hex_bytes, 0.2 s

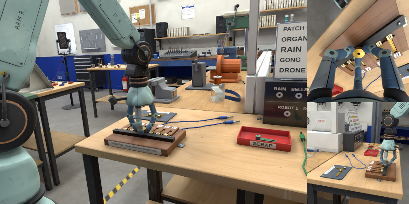R -56 278 715, -1 100 1, 10 -1 99, 23, tips 0 -18 146, 19 11 146, -17 11 146. Base. Camera 332, -2 25 97, 100 6 0

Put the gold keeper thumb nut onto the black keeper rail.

8057FC7FE7EE7ECD47F06800800800800800800800800800800800800
